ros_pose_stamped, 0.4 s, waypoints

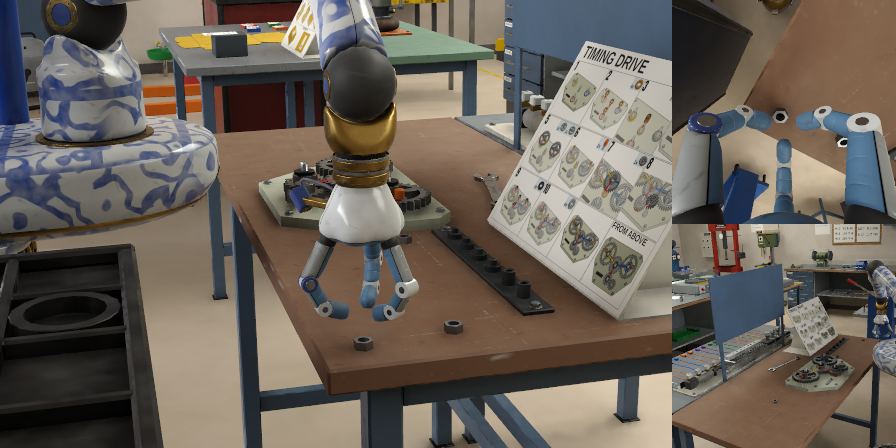R 328 -432 36, 0 1 -100, 100 8 0, 31, tips 0 -24 133, 20 12 133, -20 12 133. Base. Camera 71 -1472 452, 21 94 -28, 97 -22 -3
pose: {position: {x: 0.3280, y: -0.4321, z: 0.0365}, orientation: {x: -0.680, y: -0.734, z: -0.001, w: 0.004}}
gripper: {position: 0.0307}
thumb: {thumb_x: 0.0000, thumb_y: -0.0237, thumb_z: 0.1327}
index: {index_x: 0.0200, index_y: 0.0120, index_z: 0.1328}
middle: {middle_x: -0.0199, middle_y: 0.0116, middle_z: 0.1327}
base: {forward: 0.0000, left: 0.0000, turn_left: 0.000}

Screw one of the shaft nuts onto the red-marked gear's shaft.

pose: {position: {x: 0.3275, y: -0.4391, z: 0.0317}, orientation: {x: -0.689, y: -0.725, z: 0.002, w: 0.000}}
gripper: {position: 0.0306}
thumb: {thumb_x: 0.0000, thumb_y: -0.0237, thumb_z: 0.1328}
index: {index_x: 0.0200, index_y: 0.0120, index_z: 0.1329}
middle: {middle_x: -0.0201, middle_y: 0.0118, middle_z: 0.1328}
base: {forward: -0.0001, left: -0.0004, turn_left: 0.000}
